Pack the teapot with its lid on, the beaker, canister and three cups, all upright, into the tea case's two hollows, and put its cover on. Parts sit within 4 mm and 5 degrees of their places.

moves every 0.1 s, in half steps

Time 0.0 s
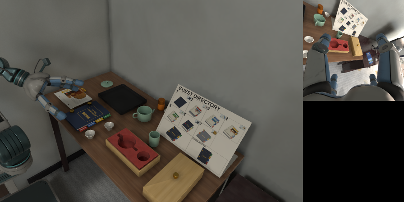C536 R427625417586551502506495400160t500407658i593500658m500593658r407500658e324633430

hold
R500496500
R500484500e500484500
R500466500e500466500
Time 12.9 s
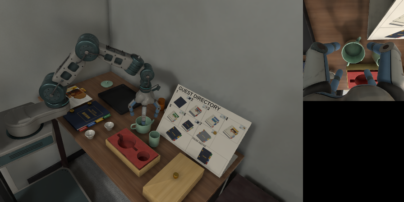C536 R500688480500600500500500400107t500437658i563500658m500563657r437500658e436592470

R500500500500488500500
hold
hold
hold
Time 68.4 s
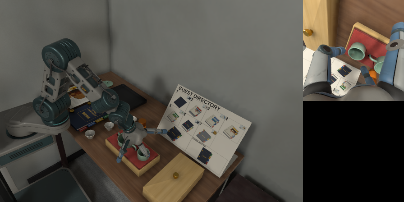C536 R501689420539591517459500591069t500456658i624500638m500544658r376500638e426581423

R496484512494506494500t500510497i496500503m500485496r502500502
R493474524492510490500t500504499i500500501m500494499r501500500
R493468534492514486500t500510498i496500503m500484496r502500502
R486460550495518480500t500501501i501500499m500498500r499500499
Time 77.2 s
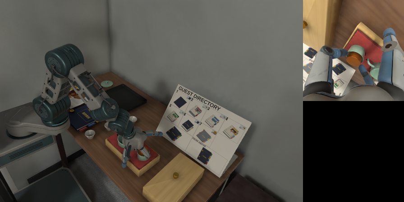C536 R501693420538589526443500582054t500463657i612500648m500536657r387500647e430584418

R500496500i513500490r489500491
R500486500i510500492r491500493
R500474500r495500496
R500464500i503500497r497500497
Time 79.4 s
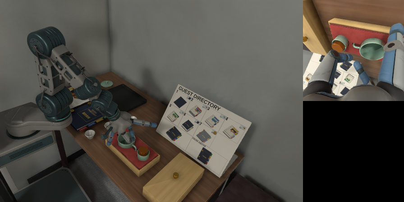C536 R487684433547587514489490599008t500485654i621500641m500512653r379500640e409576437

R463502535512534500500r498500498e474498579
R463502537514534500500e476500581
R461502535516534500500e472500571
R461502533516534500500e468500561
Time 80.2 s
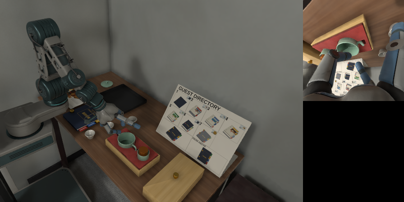C536 R471685448552585510538467587023t500479658i624500638m500521658r376500638e396576463

R461504535520534505500
R461504535520534507500
R461504535520534507500
R463504535520534507500
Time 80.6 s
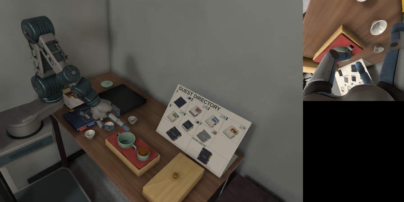C536 R463685455551585509559457568023t500479658i624500638m500521658r376500638e388577469

R463506537520534509500
R463506537518534509500
R463506535518534509500
R461506535516534510500
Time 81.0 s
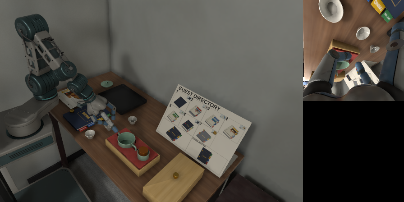C536 R454687462548587509576453545023t500479658i624500638m500521658r376500638e380577473

R463508535514534510500e458502511
R465510537514536510500e460504507
R463510537512538510500e464504507
R465512537510538510500e468504509
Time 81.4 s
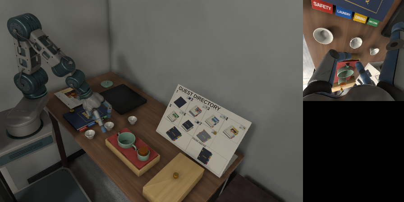C536 R447689470543590505588457519023t500479658i624500638m500521658r376500638e371577475

R467516537508536508500e474504509
R469516535506536508500e482504509
R475518531504534508500e492506510
R481518525502528506500e498508510
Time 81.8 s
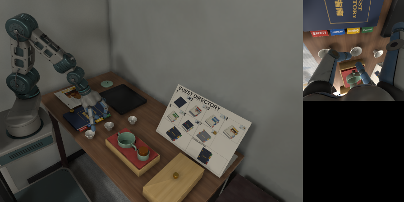C536 R441693476538592498592462494023t500479658i624500638m500521658r376500638e368578477

R487516518500520502500e502508508
R494512510500512502500e504506504
R496508504500506500500
R500504500500502500500
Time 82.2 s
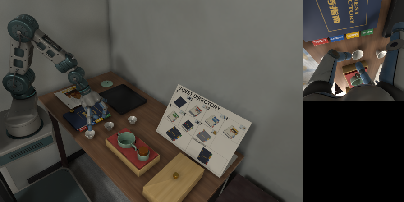C536 R439695478537593495592462487023t500479658i624500638m500521658r376500638e368579478

R500500500
hold
hold
R504510500
R510522500
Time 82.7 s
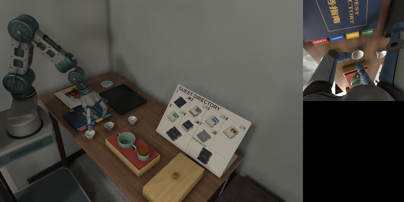C536 R439695478537593495592462487023t500479658i624500638m500521658r376500638e369580479

R516538498
R520546499
R520548499
R518544499
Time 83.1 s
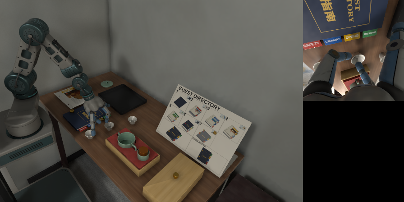C536 R443704478537593495592463487023t500479658i624500638m500521658r376500638e380583480

R514532496
R508522498
R504510500
hold
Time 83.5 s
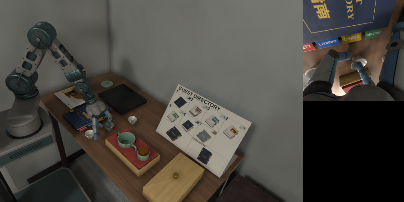C536 R445710478537593495592463487023t500479658i624500638m500521658r376500638e385586480

hold
R500500500
hold
Rt500505500m500495500
hold
Rt500505500m500494500
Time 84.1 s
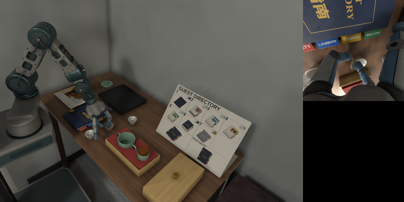C536 R445710478537593495592462487017t500482658i624500638m500518658r376500638e385586480

Rt500505500m500494500
Rt500505500m500494500
Rt500505500m500494500
Rt500506500m500494500
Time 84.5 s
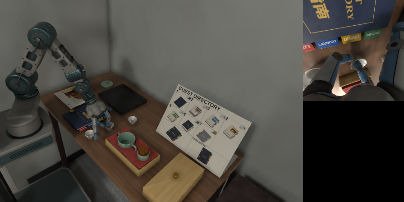C536 R445710478537593495592462487004t500488658i624500638m500511658r376500638e385586480

Rt500506500m500494500
R500494500t500504498i500500501m500494497
R500482500t500510493i496500504m500481488r503500502
R500472498500502502500t500518487i493500506m500471478r506500505
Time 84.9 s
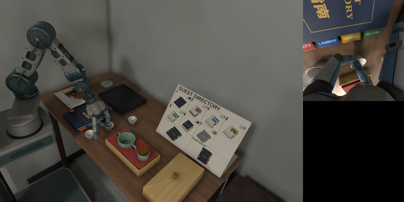C536 R445708478537593495592462487000t500492657i623500639m500508658r377500639e384585480

R502466498500504504500t500520486m500469476r507500506
R510460490502510506500i493500505r507500505
R523452481504516512500i493500505r507500505
R535446465503524518500i493500505r507500505
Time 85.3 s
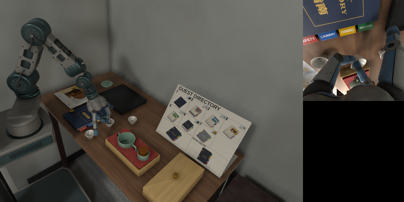C536 R447700476533594494592467480000t500493656i615500646m500507657r385500646e380582479

R547446453505528520500t500519488i493500505r507500505
R556450446507530522500i493500505r507500505
R560456440509530522500i493500504r507500504
R562462438509532522500i493500504r507500504
